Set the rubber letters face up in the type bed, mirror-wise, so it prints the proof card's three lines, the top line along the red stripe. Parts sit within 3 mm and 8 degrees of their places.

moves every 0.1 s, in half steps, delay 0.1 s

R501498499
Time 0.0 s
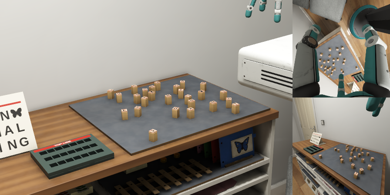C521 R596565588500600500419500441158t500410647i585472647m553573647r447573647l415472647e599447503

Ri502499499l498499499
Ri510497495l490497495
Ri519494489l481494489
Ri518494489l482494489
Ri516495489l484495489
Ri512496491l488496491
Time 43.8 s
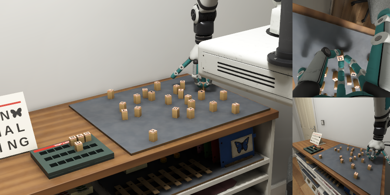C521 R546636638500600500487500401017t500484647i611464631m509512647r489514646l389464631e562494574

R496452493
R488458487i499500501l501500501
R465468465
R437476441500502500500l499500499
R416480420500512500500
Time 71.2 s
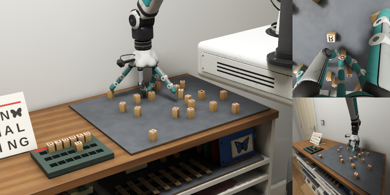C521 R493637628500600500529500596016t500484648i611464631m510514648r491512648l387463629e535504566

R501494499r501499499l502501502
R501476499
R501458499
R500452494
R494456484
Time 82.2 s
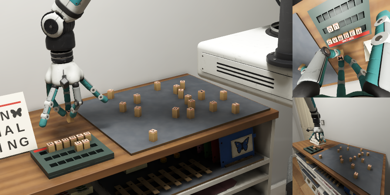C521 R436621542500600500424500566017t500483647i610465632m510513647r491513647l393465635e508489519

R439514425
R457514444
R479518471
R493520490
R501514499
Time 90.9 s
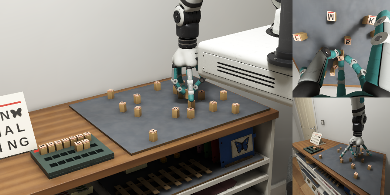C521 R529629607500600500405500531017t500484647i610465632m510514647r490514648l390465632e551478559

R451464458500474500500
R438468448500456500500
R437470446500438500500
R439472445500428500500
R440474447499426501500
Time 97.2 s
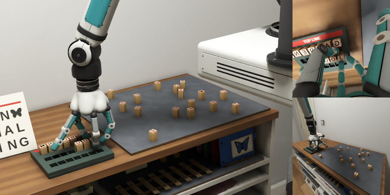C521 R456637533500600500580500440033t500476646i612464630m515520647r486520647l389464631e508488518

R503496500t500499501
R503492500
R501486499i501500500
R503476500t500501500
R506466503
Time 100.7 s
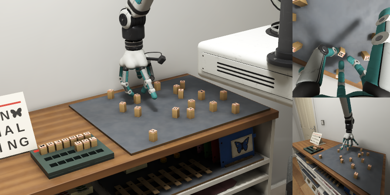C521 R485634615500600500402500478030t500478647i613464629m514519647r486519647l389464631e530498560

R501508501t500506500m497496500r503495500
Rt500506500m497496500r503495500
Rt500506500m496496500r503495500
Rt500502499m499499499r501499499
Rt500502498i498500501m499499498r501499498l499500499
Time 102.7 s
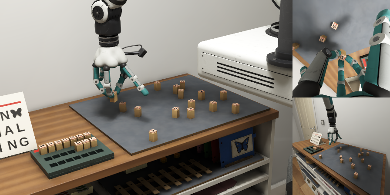C521 R466620576500600501431500428017t500485647i611464631m511515647r490513647l392465633e523480537

R441498380499430501500
R441504380500430500500
R443508382500432500500
R447512389499440501500
R453516399499452501500
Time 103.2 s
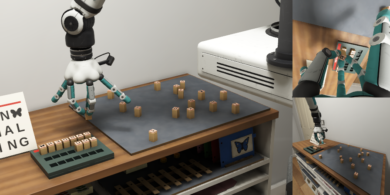C521 R450620543500600501489501401017t500485647i611464631m511515647r490513647l392465633e514480520

R464518419499470501500
R476520441499486501500
R489522470
R498520489
R501512499
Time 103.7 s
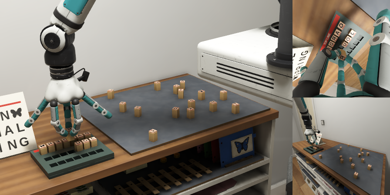C521 R441626524500600500514500401017t500485647i611464631m511515647r490513647l392465633e507487511

hold
hold
hold
R504510502500496500500
R504524502500494500500
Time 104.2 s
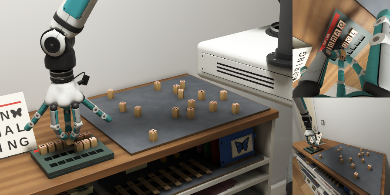C521 R441628524500600500515500401017t500485647i611464631m511515647r490513647l392465633e507488511

R504528502
R501522501
R503518500
R503516500
R503514500
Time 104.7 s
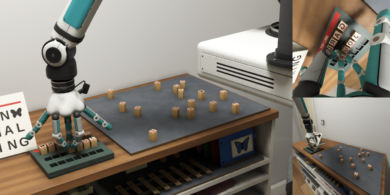C521 R441634524500600500516500401017t500485647i611464631m511515647r490513647l392465633e505492512

R501514499
hold
hold
R503498500
hold
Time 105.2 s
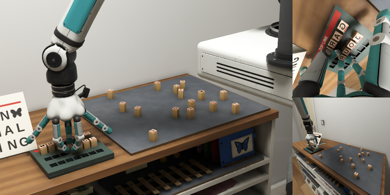C521 R441637524500600500516500401017t500485647i611464631m511515647r490513647l391465633e503494512

Rt500501500r501500500
Rm500499500l499500499
Rt500499500m500501500r500501500l499500500
R503496500r499501500
Rt500499500m501501500l499500499
Rt500499500m501501500r499501500l500499500
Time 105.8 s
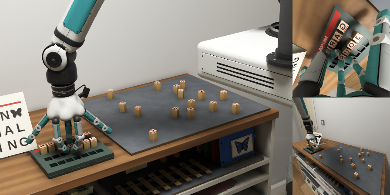C521 R441637525500600500516500401019t500484647i611464631m511516647r490514647l392465633e503494512

R504496499t500497500m502503500r498503500
R504492499t500492500i501500499m504505500r496505500l499499499
R501486499t500492500r496505500l498500498
R503474500i502500498m502503500l497500497
R504464504m500501499l496499496
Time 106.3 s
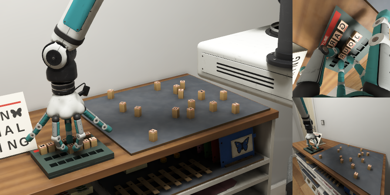C521 R441634524500600500516500401033t500476647i610464632m515520647r486519647l392465633e505492512

R515462525500506500500i503499497l496499496
R525464548500516500500i504499496
R535464571500538500500
R540464585500558500500
R543466594500570500500l494498494
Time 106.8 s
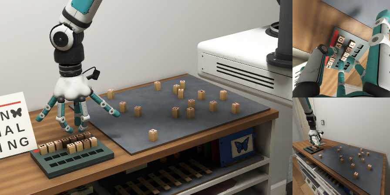C521 R446626536499600500496500400033t500475647i611464631m515520646r485520647l392465633e509486516

R546470597500574500500
R547474598500576500500l496499496
R547480598500576500500l496499496
R547486598501576499500
R548492600500576497500l496498496
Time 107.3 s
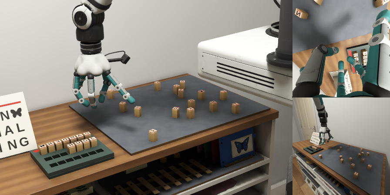C521 R459619565499600500428499431033t500475647i611464631m515520646r485520647l390465632e519481532

R548502600500574500500
R547510598500574500500
R547522590501570499500
R545532581501562499500
R537536564501542501500
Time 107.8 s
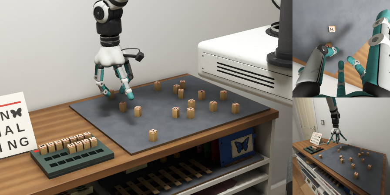C521 R470624591500600500401500489033t500475647i611464631m515520646r485520647l389464631e524487545

R529536546501522501500
R517532525501508499500
R508526509
R503514500
hold
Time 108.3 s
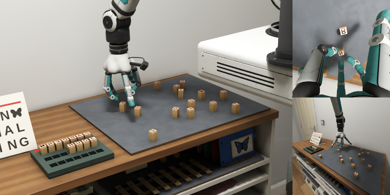C521 R474631597501600500400501500033t500475647i611464631m515520646r485520647l389464631e524492550

R501498499
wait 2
R503498500
R503504500t500505500i502499498m499498501r502497500
R503514500500500503500t500506500m498497501r503496500
R503522500t500506499m498496500r503496500
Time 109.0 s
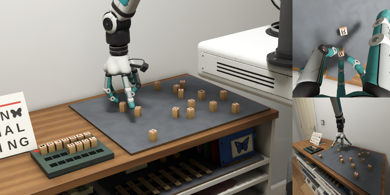C521 R474633597500600500400500499031t500478647i611464631m514520647r486519647l389464631e524493551

R503522500t500506500m497495500r504496500
R503514500t500506500m497495500r504496500
R501504499t500505500m497496500r504496500
Rt500501500m496495500r501499500
Rt500503499m498498499r501498499l499500499
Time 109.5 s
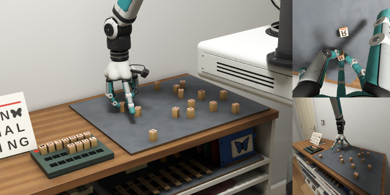C521 R474637597499600500400499499018t500485648i611464631m511514647r490514648l389464630e523496552

Ri501500499
Ri500500499l500501500
Rm500500499
R503488500i500500499l499500499
R503468500
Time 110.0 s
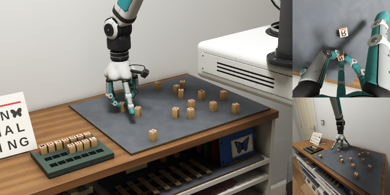C521 R474636597499600500400499499017t500486647i608465634m510514647r489515648l392465633e523496552

R501454499
R500452494
R493462474
R477474448
R462482418500506500500
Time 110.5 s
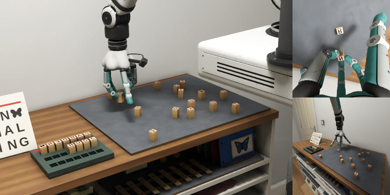C521 R471626592499600500400499499017t500486647i607466635m511514647r490515648l392465633e524488547

R451482396500516500500
R445482385499526499500
R444480383499534499500
R444482383499538501500
R443482382499540501500
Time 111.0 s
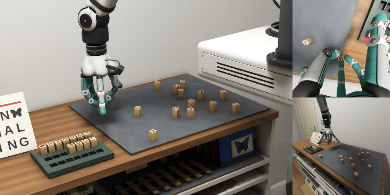C521 R457622562500600500403500524017t500486647i607466635m511514647r490515648l392465633e517483530

R443486382499540501500
R443488382500538500500
R445496387500536500500
R448506396499530501500
R457516412499518501500
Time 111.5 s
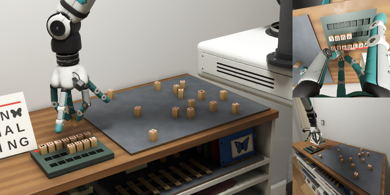C521 R443620534500600501415500553017t500486647i607466635m511514647r490515648l392465633e511483517

R469522434499508501500
R482526460
R494524484
R503518497
hold
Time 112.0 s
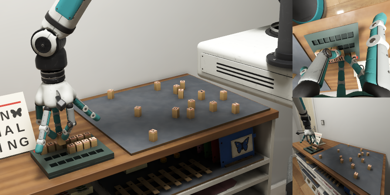C521 R436627521500600500418500558017t500486647i607466635m511514647r490515648l391465633e505489510

R503500500
hold
hold
R504510499500504500500
R506522497500508500500
R506526497500506500500
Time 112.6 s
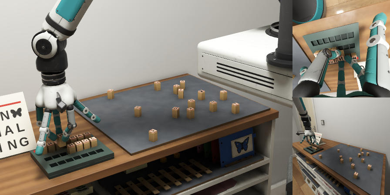C521 R437629521500600500419500559017t500486647i607466635m511514647r490515648l391465633e504491510

R504520499
R504518499
R503516500
R501514499
R501512499
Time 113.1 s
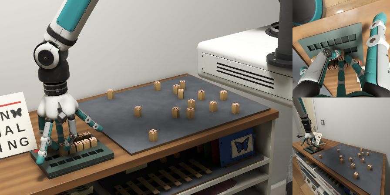C521 R437635521500600500421500561017t500486647i607466635m511514647r490515648l391465633e503494510

R503508500
hold
R503498500
hold
Rt500502499i503499497l498499499
Rt500501500i501500499r500499500l499500499
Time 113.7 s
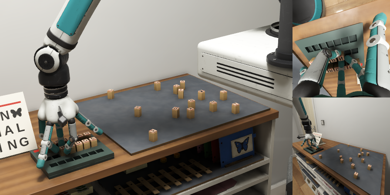C521 R437637521500600500421500561017t500486647i607466635m511514647r490514647l391465633e502496510

Rt500499500i501500500r500501500l501500500
Rm501501500l501500501
R503496500t500499500r499501500
Rt500499500i501500499m501502500r499502500
R503496500t500497500i499500501m502503500r497504500
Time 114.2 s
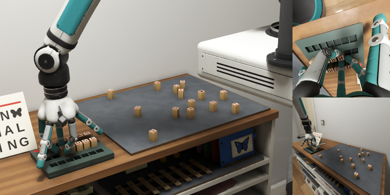C521 R437637521500600500421500561019t500484648i606466635m511514647r490515647l391465633e502496510

R503492500t500492499i501499499m504506500r495506499l499500499
R503486500t500491499i504498496m504506500r493508499l497499497
R503476500t500494499i505498496r495506500
R507468505i504499497m501501500r499501500
R520470522i504499497m499500500
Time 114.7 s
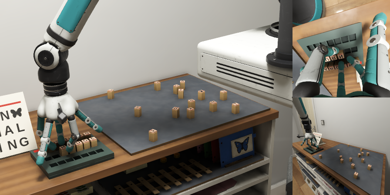C521 R437633521500600500421500561036t500475647i609465633m515521647r483522646l392465633e504492510

R538478547500502500500i503499497r502498500
R558486575500504500500
R570486593500508500500r501499500
R578488602500514500500
R579490607500518500500
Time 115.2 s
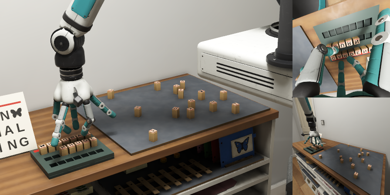C521 R449628539500600500423500564034t500475647i612464630m514520646r485520646l392465633e511485521

R579492607501520499500
R578492608501520499500l496499496
R578494608501522499500
R578496608500522500500
R578496608500520500500l498499498
